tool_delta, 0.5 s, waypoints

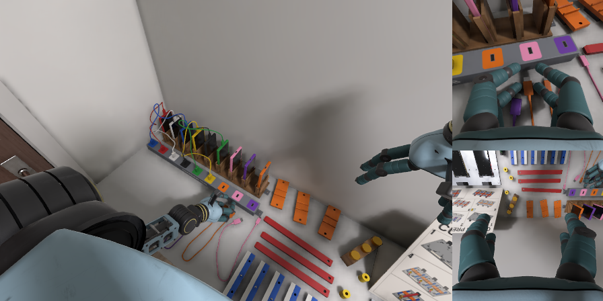R 320 346 190, 0 100 0, -82 0 57, 112, tips 19 -66 131, 19 66 131, -19 66 131, -19 -66 131. L 1 746 350, 58 64 51, 67 0 -75, 21, tips 19 19 131, 19 -19 131, -19 -18 130, -19 18 130. Base. Camera 773, 0 78 63, 100 0 0

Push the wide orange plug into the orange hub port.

R499500500 L481500486495485502501t500500500i500499501m500502500r500502501 B500500500
